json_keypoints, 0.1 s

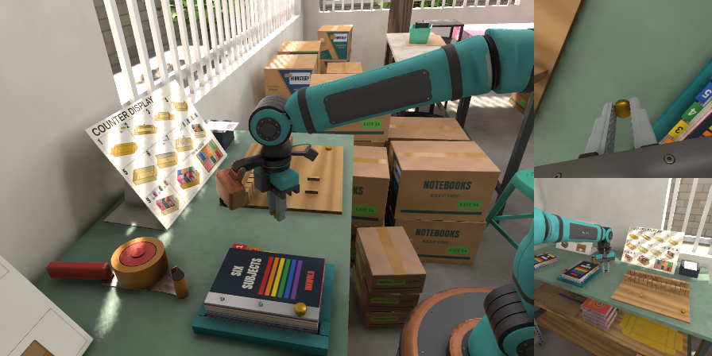R 608 -177 894, 0 -1 -100, -47 88 -1, 19. Base. Camera 669 472 1369, -5 -86 -51, -99 9 -5
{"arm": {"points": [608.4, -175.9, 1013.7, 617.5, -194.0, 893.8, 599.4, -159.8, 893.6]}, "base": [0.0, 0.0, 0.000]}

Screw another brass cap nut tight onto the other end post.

{"arm": {"points": [647.9, -109.2, 1019.3, 659.3, -121.4, 899.3, 637.3, -96.0, 899.4]}, "base": [0.0, 0.1, 0.000]}
